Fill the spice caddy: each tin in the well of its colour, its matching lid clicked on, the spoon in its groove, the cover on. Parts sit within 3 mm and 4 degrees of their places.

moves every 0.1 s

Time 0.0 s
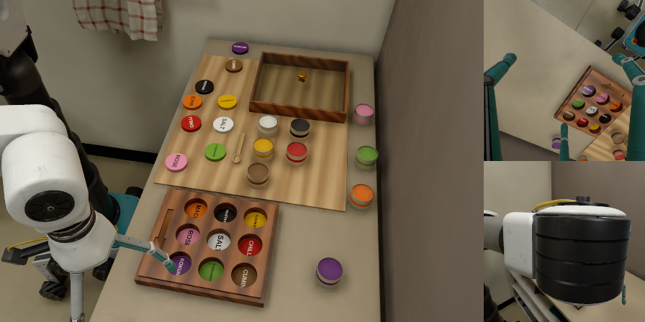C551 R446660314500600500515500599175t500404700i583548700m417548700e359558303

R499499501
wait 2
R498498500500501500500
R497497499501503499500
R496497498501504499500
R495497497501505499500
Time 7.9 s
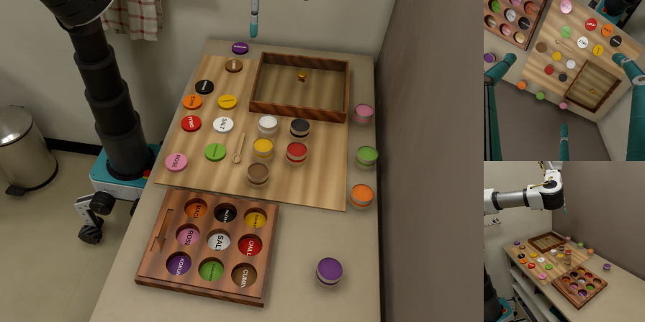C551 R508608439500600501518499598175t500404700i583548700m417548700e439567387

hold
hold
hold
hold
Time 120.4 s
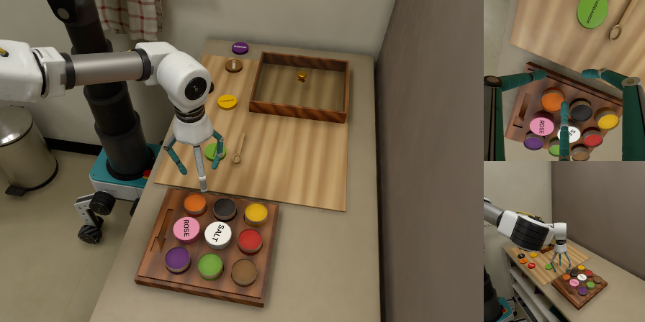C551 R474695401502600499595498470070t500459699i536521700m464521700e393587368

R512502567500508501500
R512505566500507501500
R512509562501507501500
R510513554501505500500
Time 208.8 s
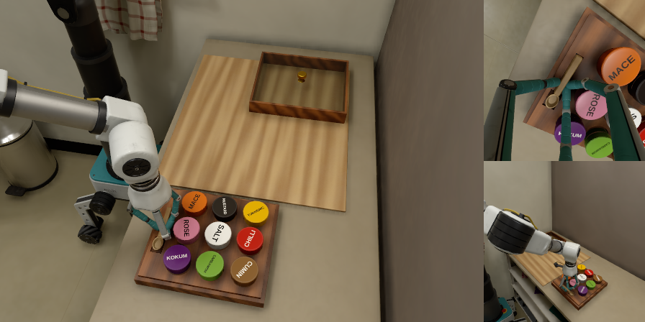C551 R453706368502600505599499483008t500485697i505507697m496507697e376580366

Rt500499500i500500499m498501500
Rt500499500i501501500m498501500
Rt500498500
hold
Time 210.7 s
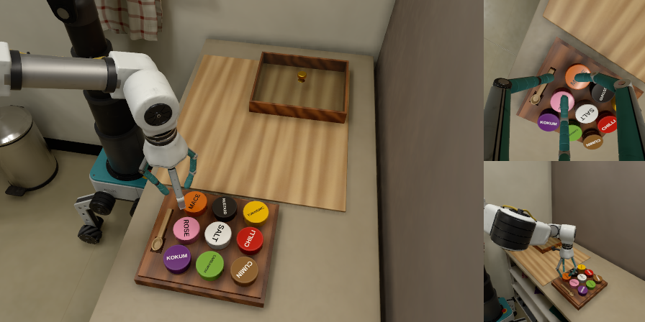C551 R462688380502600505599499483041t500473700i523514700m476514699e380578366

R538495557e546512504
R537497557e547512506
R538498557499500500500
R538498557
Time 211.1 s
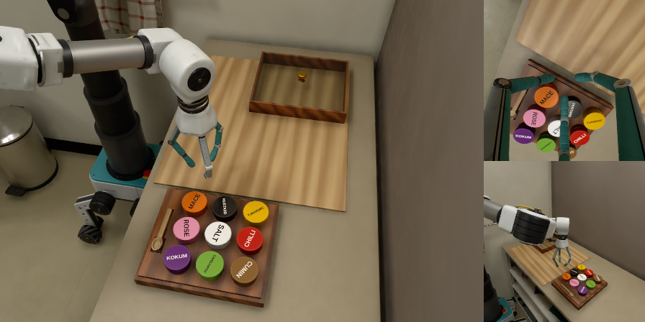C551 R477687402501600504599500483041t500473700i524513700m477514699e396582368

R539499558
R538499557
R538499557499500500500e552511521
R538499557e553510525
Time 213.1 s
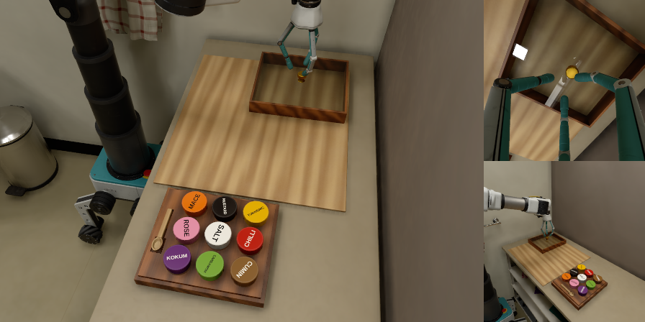C551 R541689495500600500599500483041t500473700i524513700m477514699e469596440

R507510512
R503505505
hold
hold
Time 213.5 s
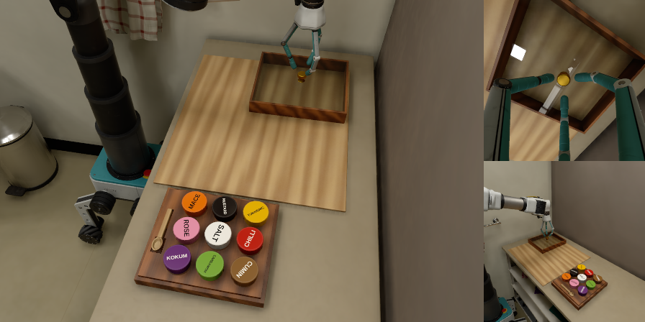C551 R543692498500600500599500483041t500473700i524513700m477514699e470597445

hold
hold
R498507501
R498515501
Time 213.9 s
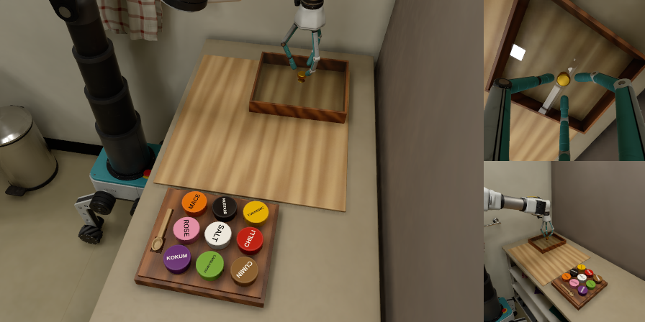C551 R543692497501600500599499483041t500473700i524513700m477514699e470598445

R498520501
R499518501
R499511500
R499505501
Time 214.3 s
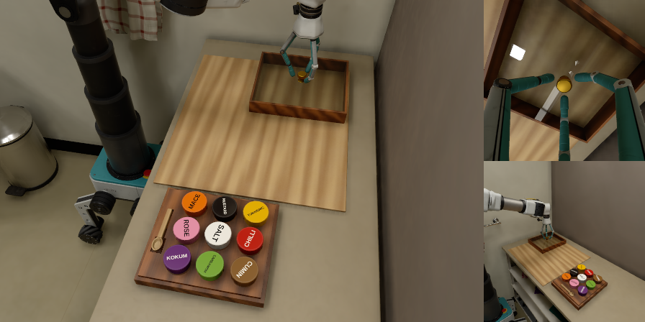C551 R543699497500600500599500483041t500473700i524513700m477514699e469601447

R499501501
Rt500504500i497499500m501499501
Rt500510500i492496500m506496501
Rt500511500i489494500m510494501
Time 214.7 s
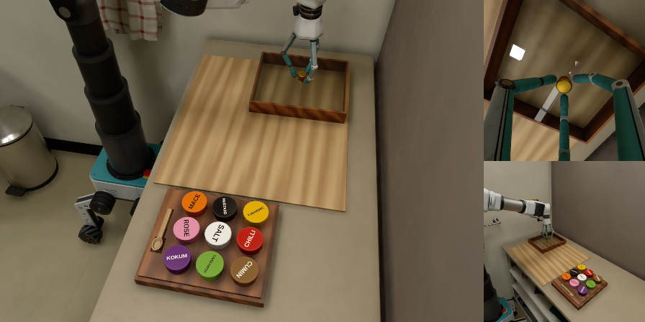C551 R543699497501600500599499483030t500480700i519511700m480511700e469601447

Rt500506500i495497500m505497500
Rt500500499i499499499m506497499
Rt500518493i480488491m520489491
Rt500532486i463478481m537479481
Rt500536485i458475477m540477478
Rt500535485i456474476m541476477
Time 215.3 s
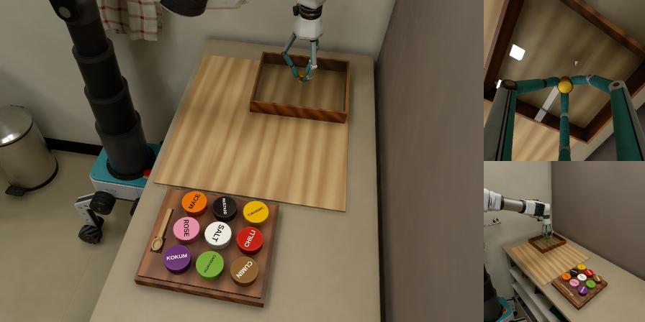C551 R543699497501600500599499483020t500485698i515510699m486509699e469602447

Rm541475477
Ri456473475
hold
R499497501
R499488500
R498476499
R495461492t500536484i454472473m544474474e503480479
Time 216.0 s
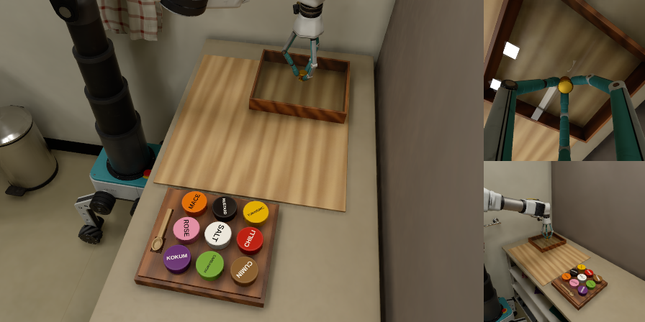C551 R543697497501600500599499483020t500485698i515510699m486509699e469600446

R489453482t500540481i449469468m549471469e500475465
R482454467t500544477i445466462m554469463e494475451
R476461454t500546476i443465459m556468460e486480442
R472472445t500545477i443464459e479487439
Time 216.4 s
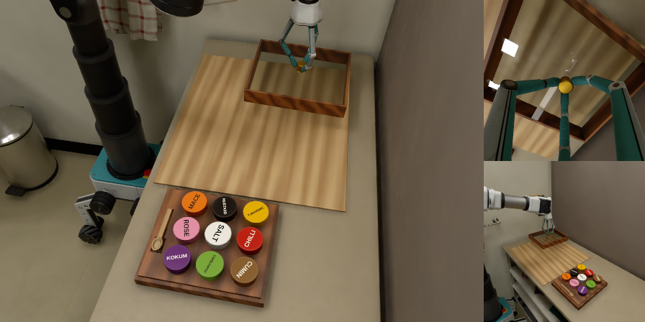C551 R538683488501600500599499483020t500486697i515510699m486509699e467592430

R470481441e474491440
R469490440e470493443
R469494439499500500500e468492446
R469496439
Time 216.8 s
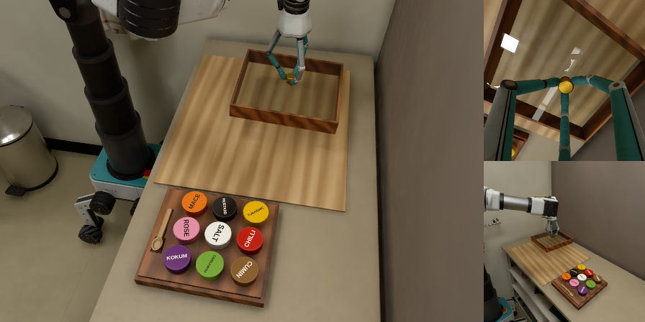C551 R529678466501600500599499483020t500486697i515510699m486509699e457589409

R469497439
R469497440500500500500
R469497440
R469497439500500499500e456494460
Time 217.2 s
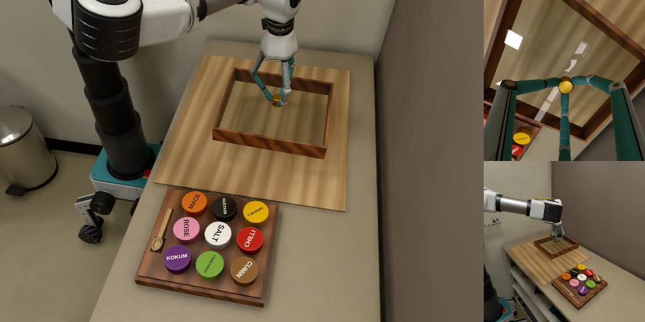C551 R518678445502600500599498483020t500486697i515510699m486509699e443588392

R469498439e455491463
R469498439e454490466
R469497439e455490470
R469497439499500500500t500544478i442463458m556468460
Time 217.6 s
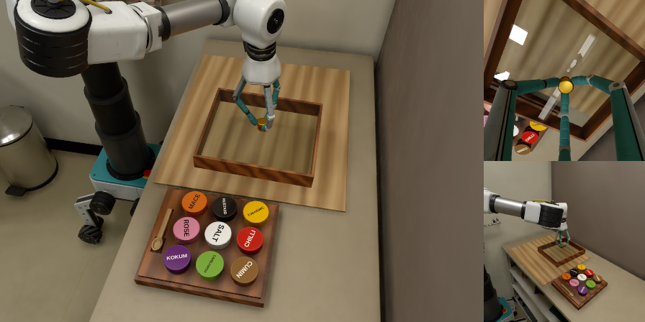C551 R509678426503600500598497483020t500486697i515510699m486509699e427585380

R469497439
R469497439
R470497439
R470497439499501499500
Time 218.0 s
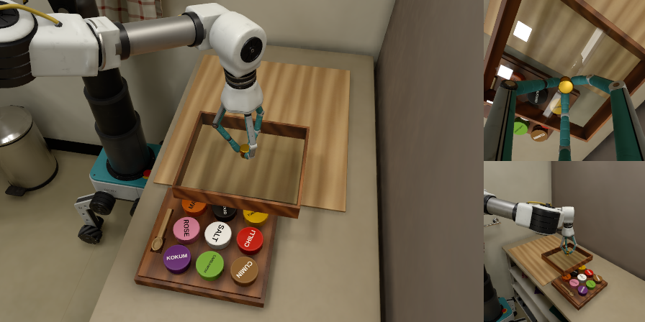C551 R498678401503600499598497483020t500486697i515510699m486509699e412582372

R469497439
R469497440
R470498442
R473500447e471493494
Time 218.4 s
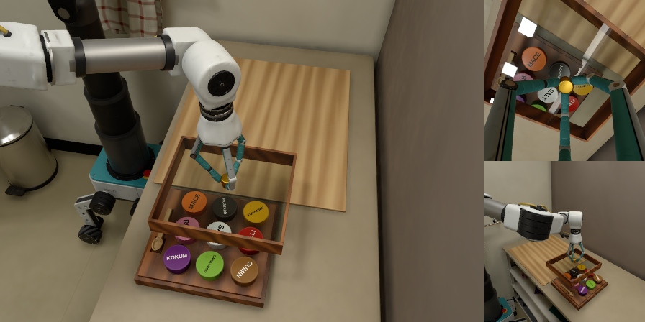C551 R488678380504600499598496482020t500486697i515510699m486509699e397580368

R476501452t501543479m556468460e476494496
R481503462e482494497
R484505471
R490503483
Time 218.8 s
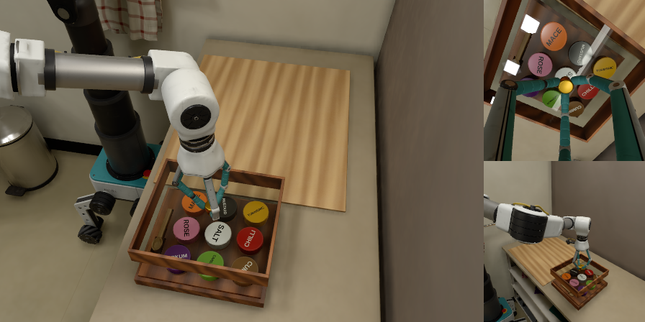C551 R481680365504600499598496482020t500486698i515510699m487509699e390578366

hold
R498498500500500499500
hold
hold
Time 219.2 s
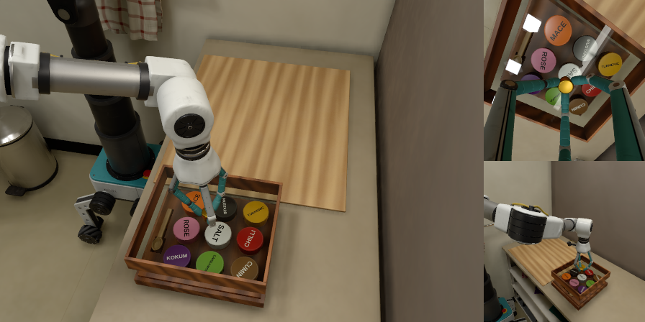C551 R480681363504600499598495482020t500486698i515510699m487509699e389578366

hold
hold
Rt501543479i441464457
R499496502
R499496503
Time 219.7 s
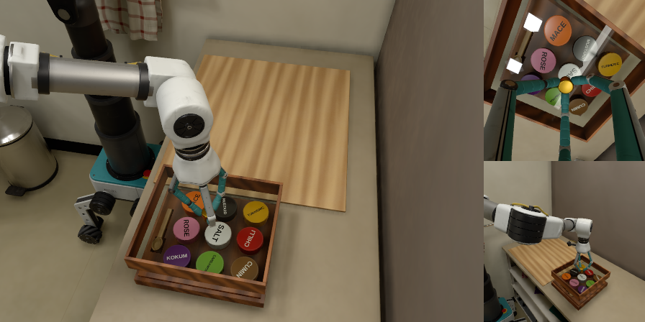C551 R480681363505600499598495482020t500486698i515510699m487509699e389578366

hold
hold
hold
R498504501500499500500t501543480i441464456
R498512501
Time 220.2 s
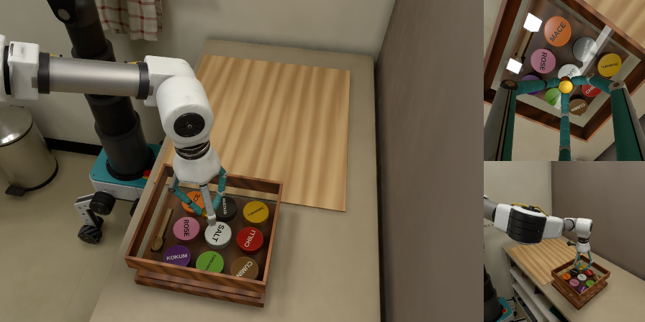C551 R480681363505600499598495482020t500486698i515510699m486509699e389578366

R498523501501499500500
R498528501
R498526501
R499518501
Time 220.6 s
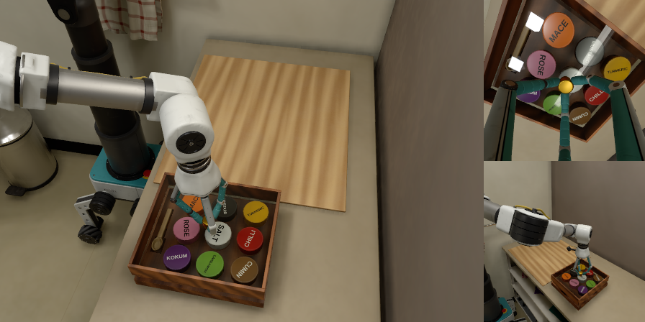C551 R480691363504600500598496483020t500486698i515510699m486509699e391581367

R499509501
R499505502t501533486i452471470m545475473
R499502502t500512496i482489493m517491493
R499500502t500499500i501500500m500500501
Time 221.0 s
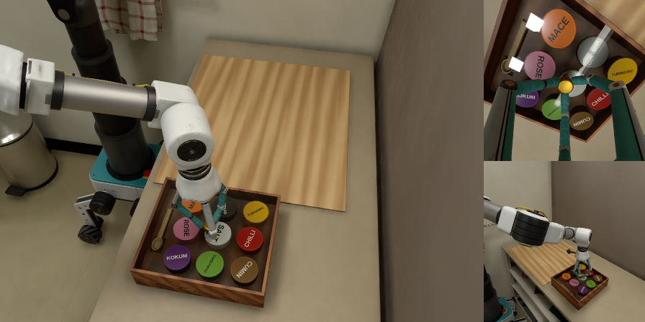C551 R480694363505600500598496483020t500486698i515510699m486509699e392582367

Rt500499500i501500500m499501500
Rt500499500i501501500m499501500
Rt500499500i501501500m499501499
Rt500494500i504502500m495503500
Rt500489501i507503500m491504500
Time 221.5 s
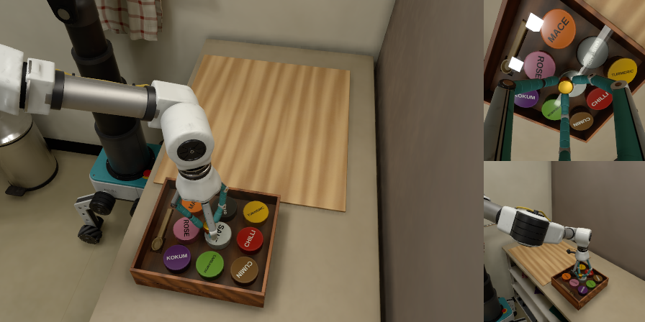C551 R480694363505600500598495483029t500481698i519512699m482512699e392582367

R499499501m493503500
Ri503501500
Ri501500500
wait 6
R499486501t500494500i505503500m495502500
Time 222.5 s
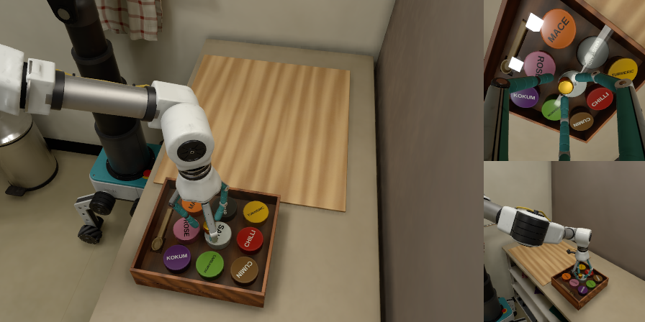C551 R480695363505600500598495483044t500472699i524514699m475515699e392582367

R499473501t500496500i503502500m497501500
R499455501t500492500i507504500m493504500
R498443502t500498500i503501500m498502500
R499433501t500493500i507503500m494504500
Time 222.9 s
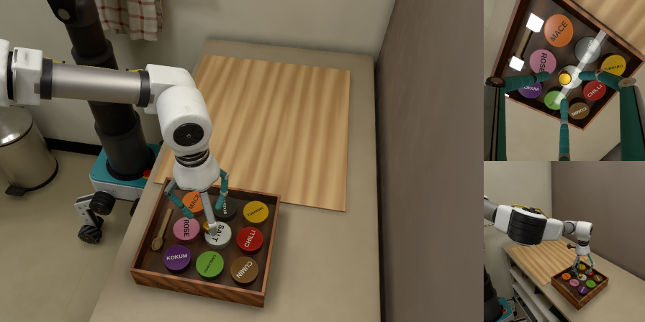C551 R480682363505600500598495483058t500464699i531518699m469518699e389579366

R498433502t500490500i509505500m491505500
R499451502t500490500i509505500m491505500
R499474502
hold
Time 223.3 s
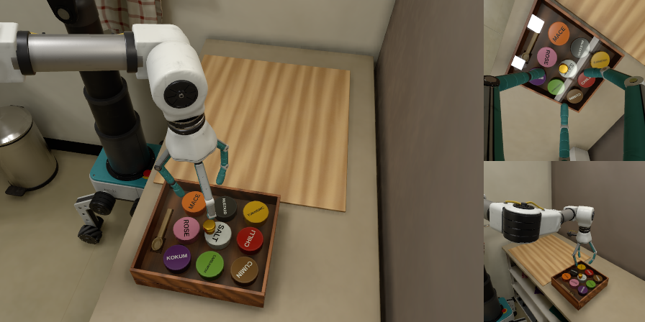C551 R479665363505600500598495483079t500454699i540523699m461523699e385575366

hold
hold
hold
hold
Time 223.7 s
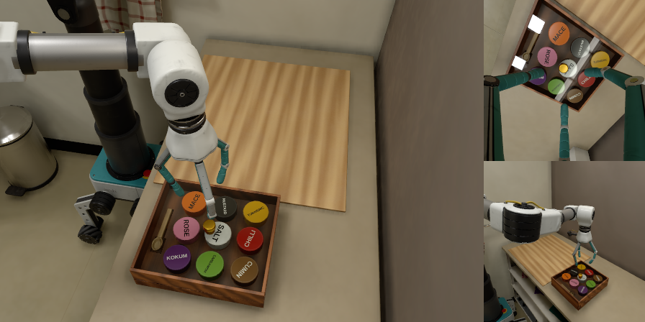C551 R480664363505600500598495483079t500454699i540523699m460523699e385575366

hold
hold
hold
hold
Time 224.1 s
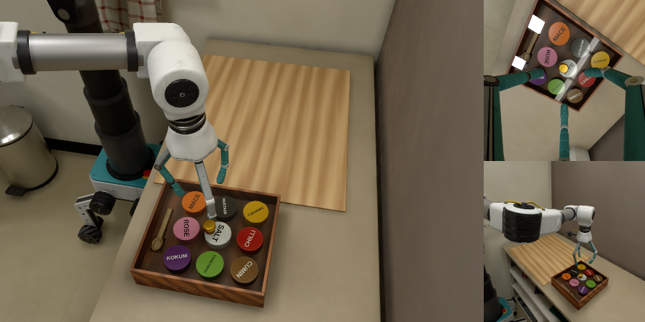C551 R480665363505600500598495483079t500454699i540523699m460523699e385575366

hold
hold
hold
hold
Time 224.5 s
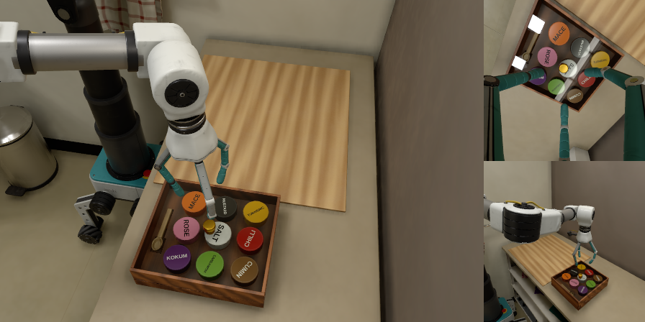C551 R480665363505600500598495483079t500454699i540523699m460523699e385575366

done
